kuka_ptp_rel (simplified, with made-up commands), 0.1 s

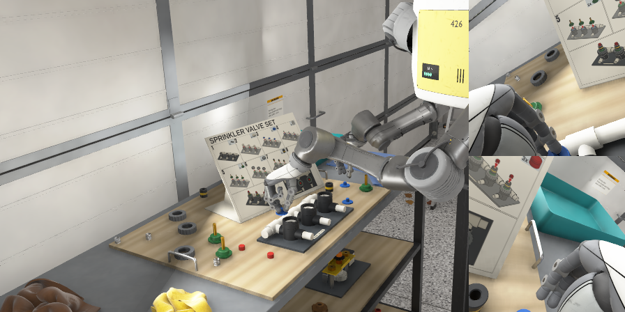R joints -51 17 -5 127 -24 -81 103, 106 -482 66, 0 0 -100, -8 -100 0, 29, tips 15 28 134, 25 73 135, 7 73 135, -11 43 71. L joints 42 2 -72 87 14 -66 45, 514 -213 123, 0 0 -100, -72 69 0, 3, tips 17 -39 134, 26 -59 135, 6 -58 135, -11 -46 62. Torso joints 902. Base. Camera 1172 1059 741, -36 -88 -30, -91 40 -7

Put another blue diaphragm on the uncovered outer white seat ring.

R: PTP_REL {A1 0.09, A2 -0.03, A3 -0.01, A4 -0.15, A5 -0.02, A6 0.05, A7 0.02}
R: GRIP(26.2)
R: SET_thumb({thumb_x 0.2, thumb_y 1.9, thumb_z 0.0})
R: SET_index({index_x 0.0, index_y -2.0, index_z 0.0})
R: SET_middle({middle_x 0.0, middle_y -1.6, middle_z 0.5})
L: PTP_REL {A1 -0.16, A2 -0.02, A3 -0.11, A4 0.02, A5 -0.18, A6 0.03, A7 0.08}
L: GRIP(0.0)
